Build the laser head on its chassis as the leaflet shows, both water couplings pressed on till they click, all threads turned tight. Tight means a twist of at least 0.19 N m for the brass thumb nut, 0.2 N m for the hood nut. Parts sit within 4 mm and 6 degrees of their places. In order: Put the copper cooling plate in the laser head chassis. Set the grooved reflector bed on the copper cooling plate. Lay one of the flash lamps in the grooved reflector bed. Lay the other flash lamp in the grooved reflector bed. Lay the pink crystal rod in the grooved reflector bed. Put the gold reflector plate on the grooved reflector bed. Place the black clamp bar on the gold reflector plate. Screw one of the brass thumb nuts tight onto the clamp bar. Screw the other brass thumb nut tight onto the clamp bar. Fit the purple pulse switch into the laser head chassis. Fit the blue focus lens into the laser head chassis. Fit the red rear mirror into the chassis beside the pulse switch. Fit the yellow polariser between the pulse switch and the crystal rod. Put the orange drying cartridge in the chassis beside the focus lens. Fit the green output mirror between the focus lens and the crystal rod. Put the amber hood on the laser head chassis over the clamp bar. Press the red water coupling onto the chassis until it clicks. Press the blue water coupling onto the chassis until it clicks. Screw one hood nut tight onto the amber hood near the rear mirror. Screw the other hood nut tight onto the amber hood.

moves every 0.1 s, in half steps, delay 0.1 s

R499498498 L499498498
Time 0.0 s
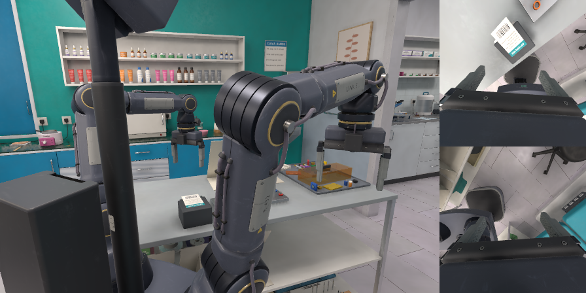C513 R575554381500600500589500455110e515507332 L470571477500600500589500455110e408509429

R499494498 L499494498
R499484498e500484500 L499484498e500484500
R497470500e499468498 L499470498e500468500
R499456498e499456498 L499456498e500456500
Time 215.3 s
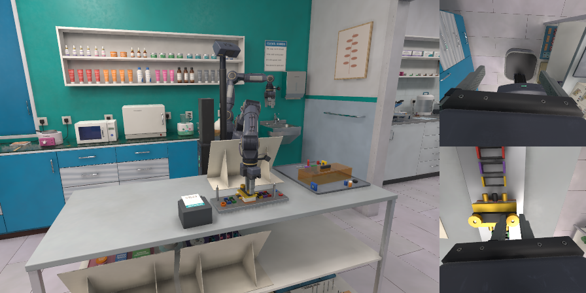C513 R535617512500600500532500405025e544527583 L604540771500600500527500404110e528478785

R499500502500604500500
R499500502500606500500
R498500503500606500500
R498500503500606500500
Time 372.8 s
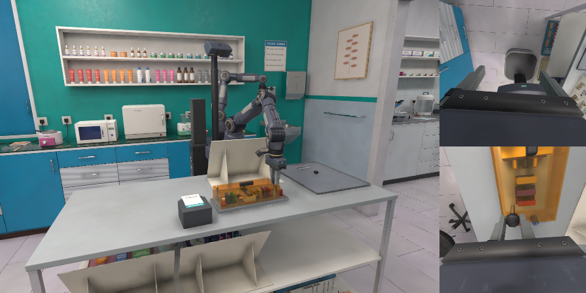C513 R566611524500600500485500599027e566517594 L589541767500600500528500404110e512478780

R498498503500608500510
R498498503500572500500
R498498503500520500500
R498498503500460500500
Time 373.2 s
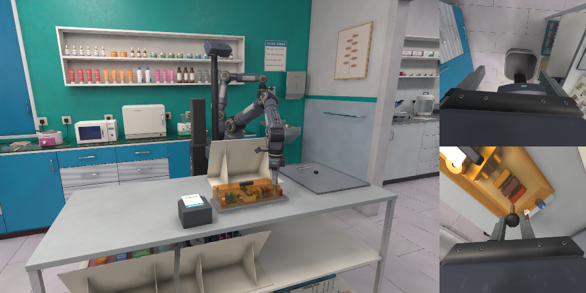C513 R566611524500600500535500594031e568518595 L589541767500600500528500404110e512478780

R497498500500412500500
R497498500500388500500
R497498500500382500500
R497498500500386500500
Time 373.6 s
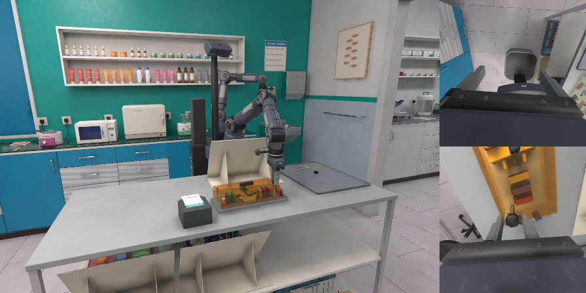C513 R566611524500600501467499594037e565516594 L589541767500600500528500404110e512478780

R497498500500382500500
R497496500500384500500
R499496502500384500500
R497498500500384500500
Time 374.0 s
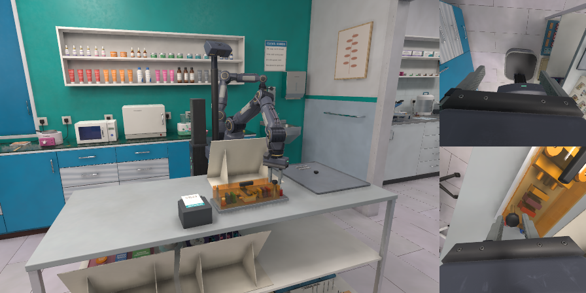C513 R566611524499600500408499539037e560514593 L589541767500600500528500404110e512478780

R499498502500384500500
R499498502500386500500
R498498503501386498500
R496498502501382498500
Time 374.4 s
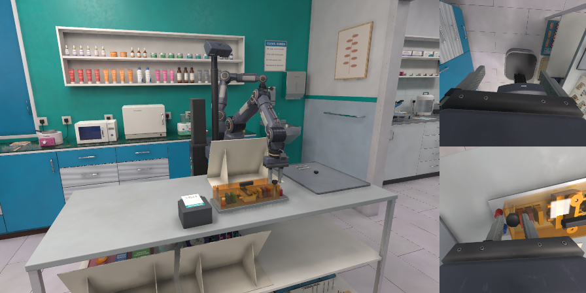C513 R566611524499600500409500459037e556513591 L589541767500600500528500404110e512478780

R497498500500384500500
R499498502500384500500
R499498502500386500500
R497498500500384500500
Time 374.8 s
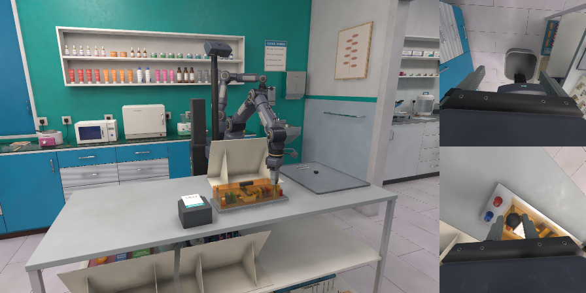C513 R566611524499600500469500405037e551512590 L589541767500600500528500404110e512478780

R497498500498386499500
R499498502498384499500
R499496502500384500500
R499498502500386500500
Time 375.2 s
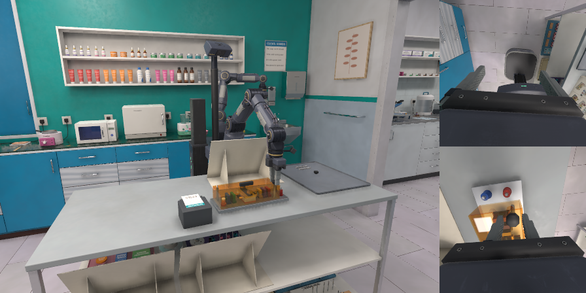C513 R566611524500600500549500413037e547512589 L589541767500600500528500404110e512478780

R497498500500394500483
R498498503500430500500
hold
hold
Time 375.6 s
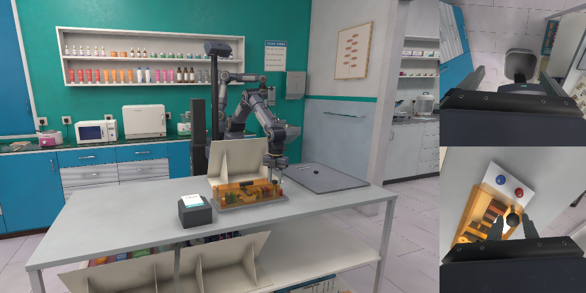C513 R566611524500600500585500448037e544512588 L589541767500600500528500404110e512478780

R497498500500500500500
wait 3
R497498500500500500490
hold
hold
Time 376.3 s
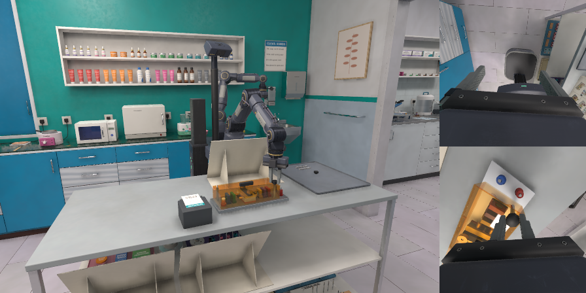C513 R566611524500600500586500449027e544512588 L589541767500600500528500404110e512478780

R497500500500546500500
R497500500500592500500
R497500500500616500500
R496500502500616500500
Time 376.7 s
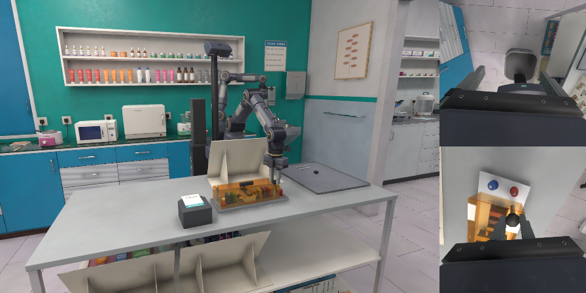C513 R566611524500600499550500413027e547512589 L589541767500600500528500404110e512478780

R496500502500618500500
R496500502500614500500
R496500502500616500500
R496500502500616500500
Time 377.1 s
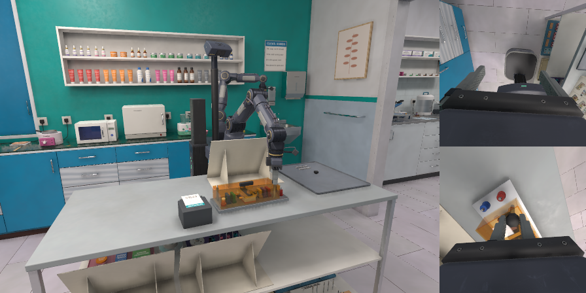C513 R566611524500600499469499405027e552512590 L589541767500600500528500404110e512478780

R496500502500614500500
R496500502501616498500
R498500503501616498500
R498500503501616498500
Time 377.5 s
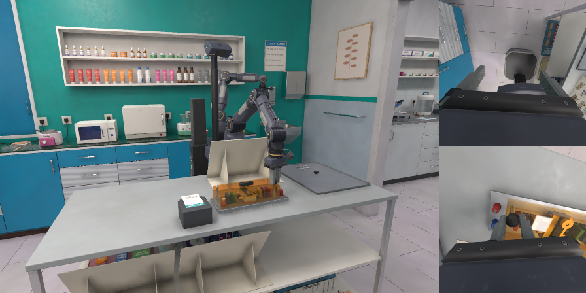C513 R566611524499600500414499449027e555513591 L589541767500600500528500404110e512478780

R498500503501616498500
R498500503501618498500
R498500503501616498500
R498500503500616497500
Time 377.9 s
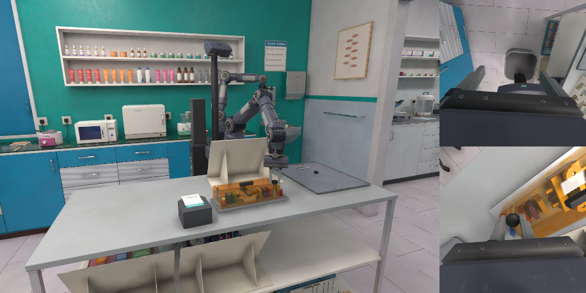C513 R566611524499600501404499529027e560514592 L589541767500600500528500404110e512478780

R498500503498616499500
R498500503498616499500
R498500503498614499500
R498500503498614499500
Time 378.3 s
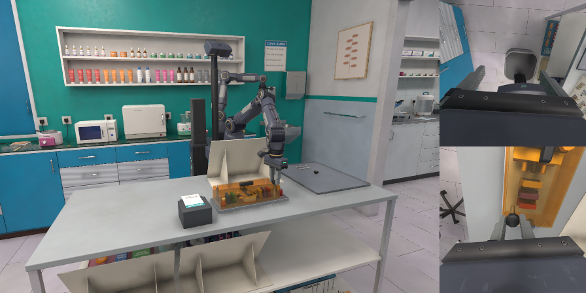C513 R566611524500600501465499594027e565516594 L589541767500600500528500404110e512478780

R499500502498616499500
R499500502498606499510
R499500502498572499500
R499500502500522500500
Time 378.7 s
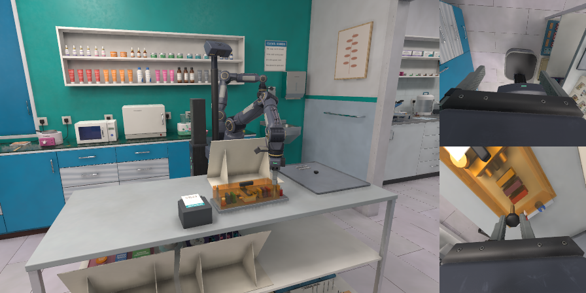C513 R566611524501600501534499594029e568518595 L589541767500600500528500404110e512478780

R499500502500462500500
R497498500498414499500
R497496500498390499500
R499496502498386499500
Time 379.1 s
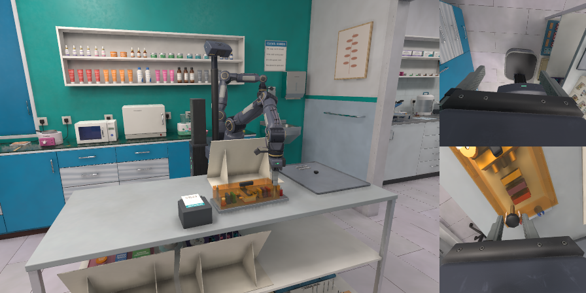C513 R566611524501600501488499599037e566517594 L589541767500600500528500404110e512478780

R499498502500386500500
R497498500500386500500
R497498500500386500500
R499498502500386500500
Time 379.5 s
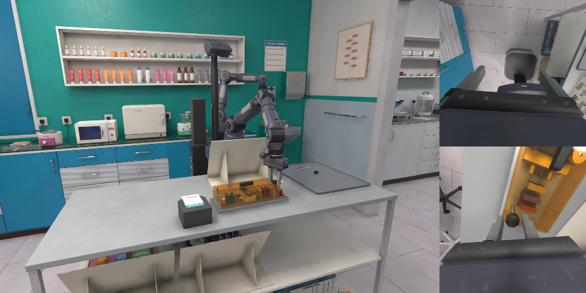C513 R566611524500600501426500567037e563516593 L589541767500600500528500404110e512478780

R498498503500388500500
R497498500500388500500
R497498500500388500500
R497498500500388500500
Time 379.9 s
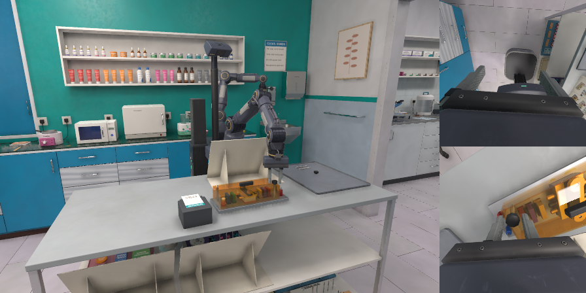C513 R566611524499600501400499492037e558514592 L589541767500600500528500404110e512478780

R499498502500388500500
R496498502500386500500
R498498503500388500500
R499498502500388500500
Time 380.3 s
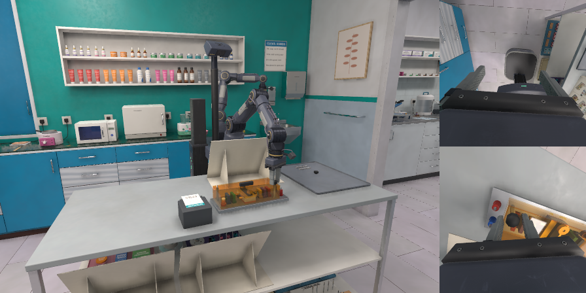C513 R566611524499600500445500417037e553513591 L589541767500600500528500404110e512478780

R499498502500388500500
R497498500500388500500
R497498500501388498500
R497498500501388498500
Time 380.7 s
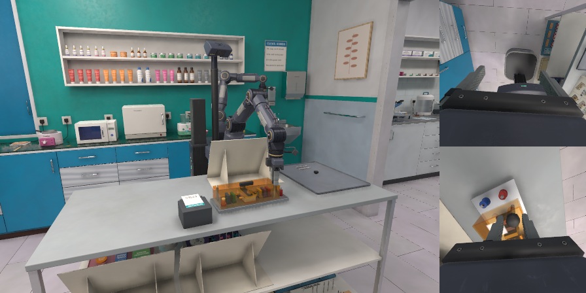C513 R566611524499600500513500401037e550512590 L589541767500600500528500404110e512478780

R499498502500388500500
R499498502498392499483
R499496502498432499500
R496498502500472500500
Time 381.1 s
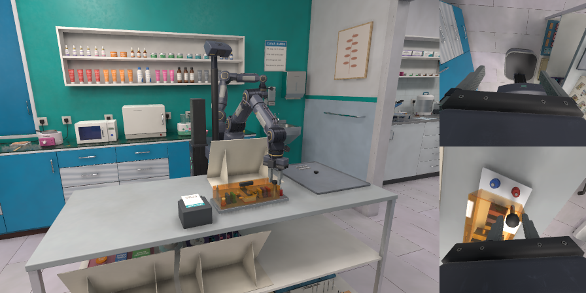C513 R566611524500600500579500439032e545512588 L589541767500600500528500404110e512478780

hold
hold
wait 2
R498498503500542500490
R498498503500584500500
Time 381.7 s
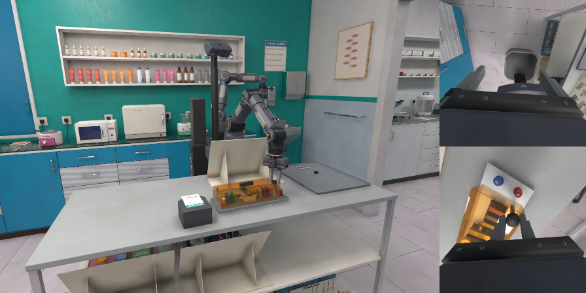C513 R566611524500600500579500439027e545512588 L589541767500600500528500404110e512478780

R498498503500604500500
R498500503500606500500
R499500502500606500500
R499500502500608500500
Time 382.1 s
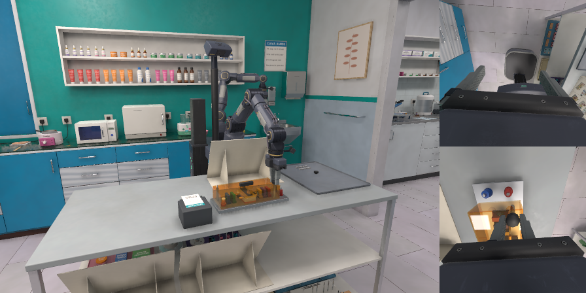C513 R566611524500600500518500402027e549512590 L589541767500600500528500404110e512478780

R499500502500606500500
R499500502500604500500
R499500502500606500500
R499500502500606500500
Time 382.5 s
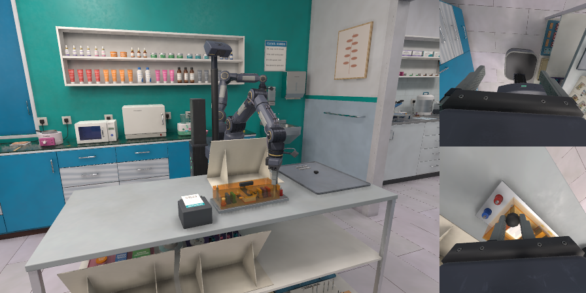C513 R566611524499600500446500416027e554513591 L589541767500600500528500404110e512478780

R499500502500606500500
R499500502500602500500
R499500502500588500500
R499500502500568500500
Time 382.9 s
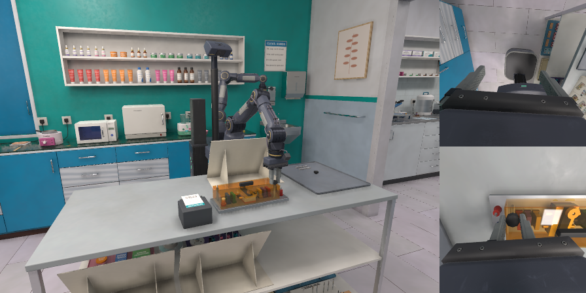C513 R566611524500600500406500466027e557513591 L589541767500600500528500404110e512478780

R497500500500556500500
R497500500500556500500
R497500500500554500500
R499500502500554500500
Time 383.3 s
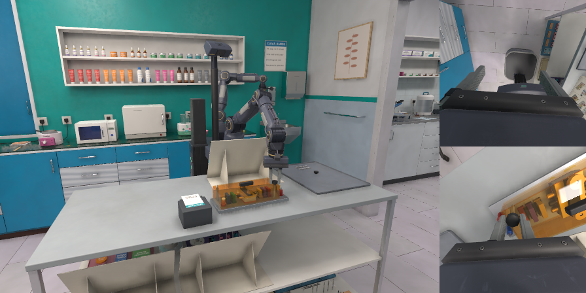C513 R566611524500600501401500516027e559514592 L589541767500600500528500404110e512478780

R499500502500556500500
R499500502500556500500
R496500502500542500500
R496500502500530500500
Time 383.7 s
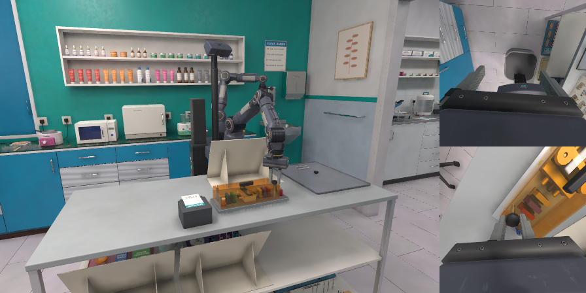C513 R566611524500600501414500551027e561515593 L589541767500600500528500404110e512478780

R499498502500494500500
R499498502500486500500
hold
hold
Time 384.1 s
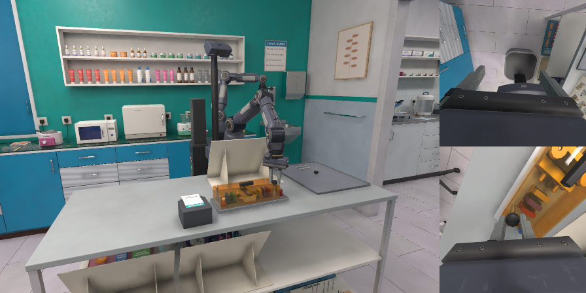C513 R566611524500600501414500551027e561515593 L589541767500600500528500404110e512478780

hold
R497498500500498500510
hold
hold
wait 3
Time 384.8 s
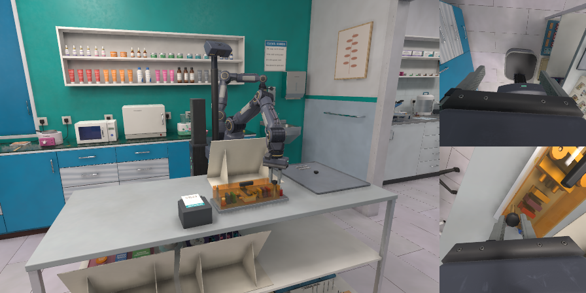C513 R566611524500600501414500551036e561515593 L589541767500600500528500404110e512478780

hold
hold
R500470503500496500500
R506444509500492500504
R529440535498482499500
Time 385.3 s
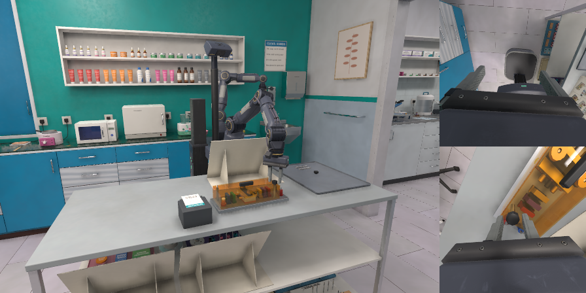C513 R567606525500600501412500548037e561512594 L589541767500600500528500404110e512478780

R553458563498474499500
R571482579500468500500
R574500581500468500500
R574510581500466500500
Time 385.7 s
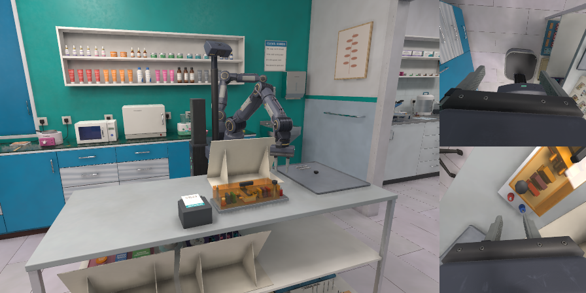C513 R580601539500600500404500529041e563502604 L589541767500600500528500404110e512478780

R574512584500466500500
R574510584500468500500
R574510584500468500500
R576510585500466500500
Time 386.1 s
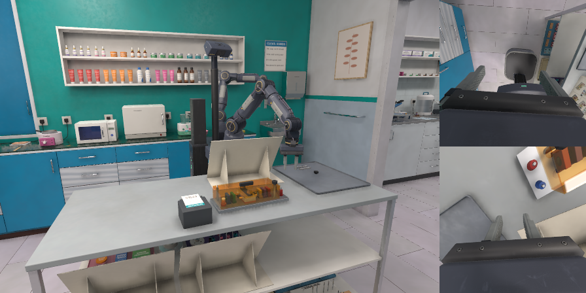C513 R596604556500600500400500505041e567498612 L589541767500600500528500404110e512478780

R574512584501466498500
R574512584501466498500
R577512584500466500500
R576512585500468500500
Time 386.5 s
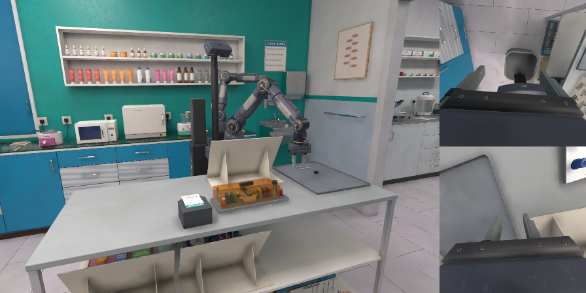C513 R612607573500600500402500481041e571497617 L589541767500600500528500404110e512478780

R574510584500468500500
R573510583500468500500
R577510584500466500500
R576512585501466498500
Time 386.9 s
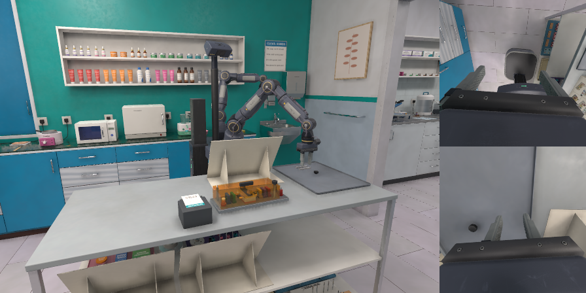C513 R628609590500600500409500459041e578500623 L589541767500600500528500404110e512478780

R575512582501466498500
R573514583500468500500
R574516581498468499500
R566528575498468499500
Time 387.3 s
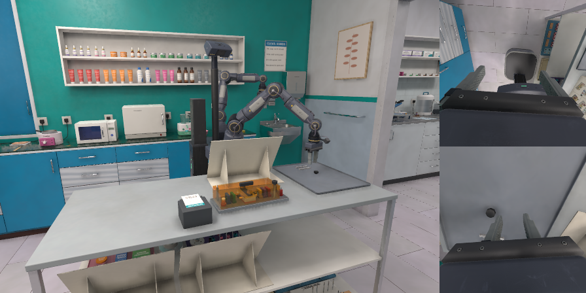C513 R644613607500600500421500438041e587505629 L589541767500600500528500404110e512478780

R552540557501472498500
R532548537501480498500
R512542514501488498500
R500526503498494499500
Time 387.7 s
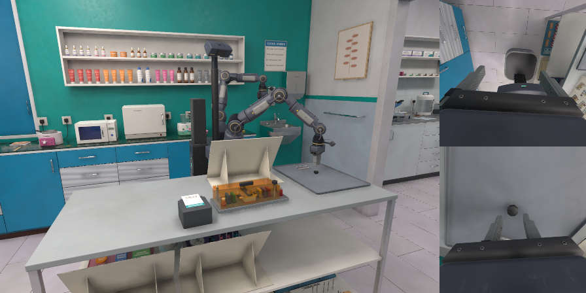C513 R651622615500600500431500427041e594512632 L589541767500600500528500404110e512478780

hold
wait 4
R497498500
hold
hold
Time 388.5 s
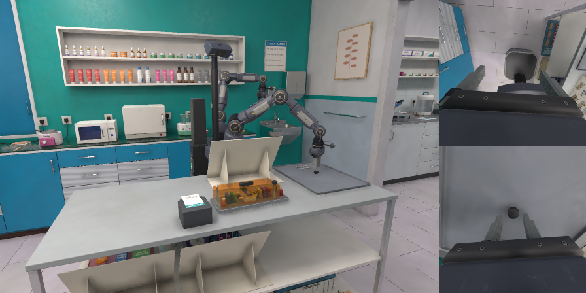C513 R651623615500600500432500427041e594513632 L589541767500600500528500404110e512478780

R496510499500504500496
R496522499502506501500
R497530498
R498530499
R497528500
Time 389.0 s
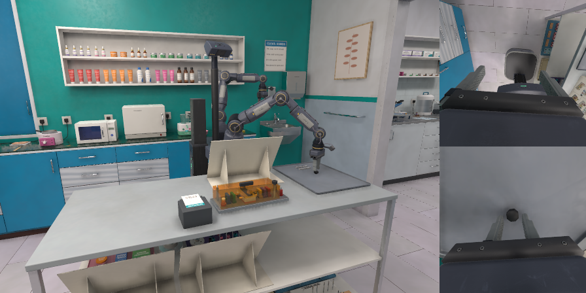C513 R651628615500600500430500428037e596516631 L589541767500600500528500404110e512478780

R499520502
R499510502
hold
hold
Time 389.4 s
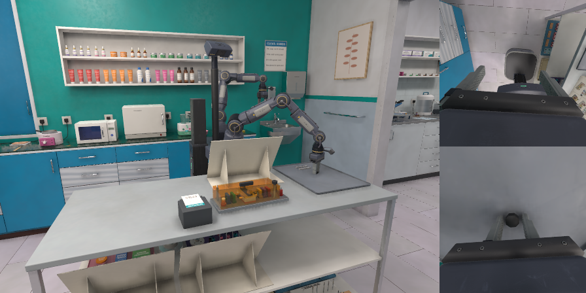C513 R651632615500600500430500428037e597518631 L589541767500600500528500404110e512478780

R497496500498500499482
hold
R499498502
hold
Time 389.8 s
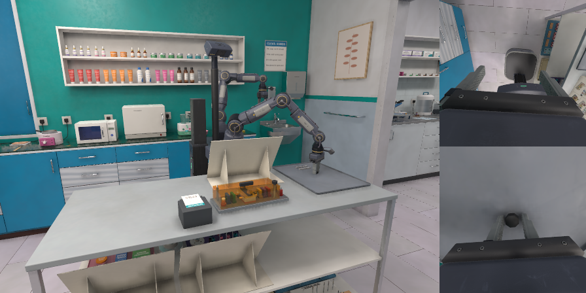C513 R651632615500600500430500428027e597518631 L589541767500600500528500404110e512478780

hold
hold
R497472498500498500500
R493448490500494500490
R477436460500488500500
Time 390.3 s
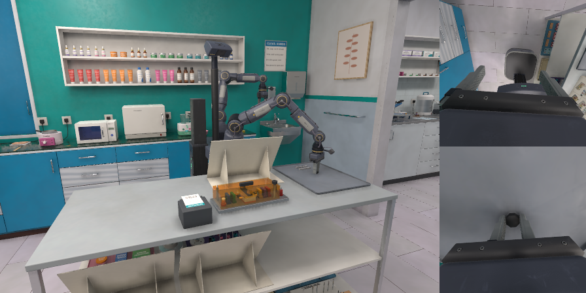C513 R651629614500600500431500428027e595515631 L589541767500600500528500404110e512478780

R460444430500482500500
R446458409500478500500
R437474404500478500500
R433482406500478500500
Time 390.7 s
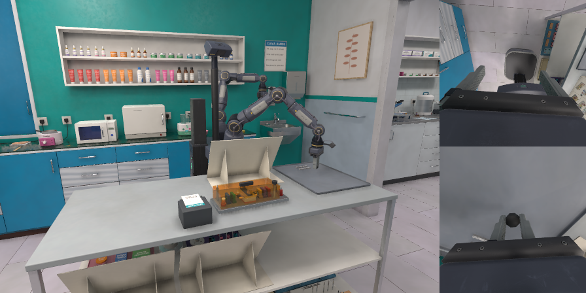C513 R643619600500600500441500419027e586509622 L589541767500600500528500404110e512478780

R428484410500478500500
R419484411500478500500
R417484417500478500500
R415484420499478502500
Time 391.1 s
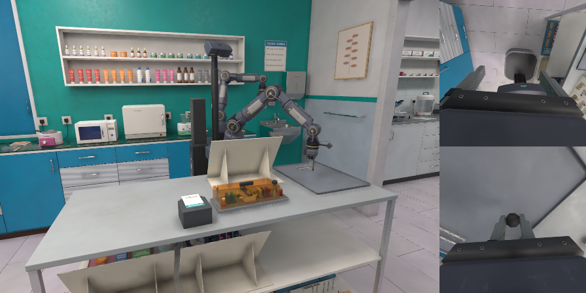C513 R628616581500600500455501411027e576505613 L589541767500600500528500404110e512478780

R411482422499478502500
R408482430500478500500
R402482431500478500500
R404484435500478500500
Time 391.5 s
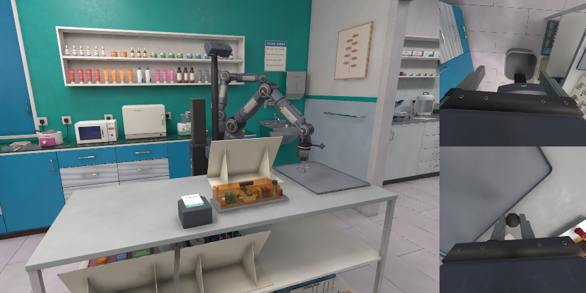C513 R609613565500600500470500405027e566502606 L589541767500600500528500404110e512478780

R402484438500478500500
R398484440500478500500
R397484444500478500500
R396484446499478502500
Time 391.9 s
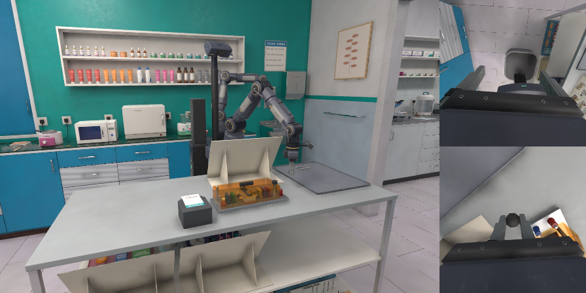C513 R589610552500600500485500401027e556500602 L589541767500600500528500404110e512478780

R393482446499478502500
R392482451500478500500
R391482452500478500500
R391484455500478500500
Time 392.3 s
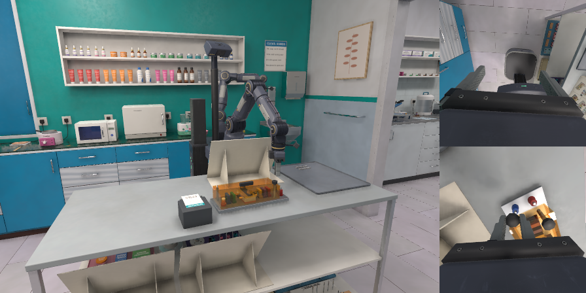C513 R568607541500600500501500400027e547499599 L589541767500600500528500404110e512478780

R388484455500476500500
R387484460500476500500
R391484462499478502500
R387484464499478502500
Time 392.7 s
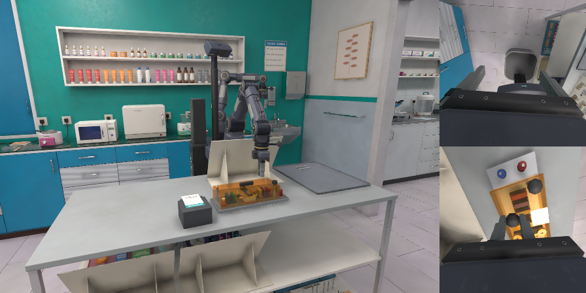C513 R545604532500600501517501402027e538501596 L589541767500600500528500404110e512478780

R389484464500478500500
R384484464500478500500
R385484466498478499500
R386486468498478499500
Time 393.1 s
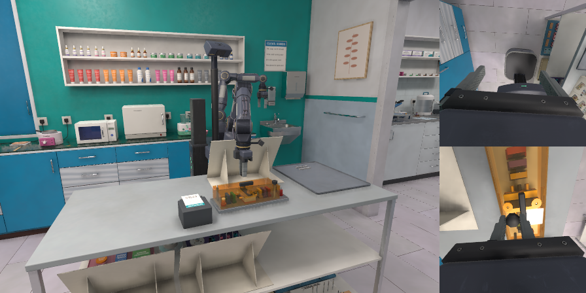C513 R522601524500600501532501405027e529504592 L589540767500600500528500404110e512478780

R387492470500478500500
R404510475499480502500
R423528482499482502500
R454538491500488500500
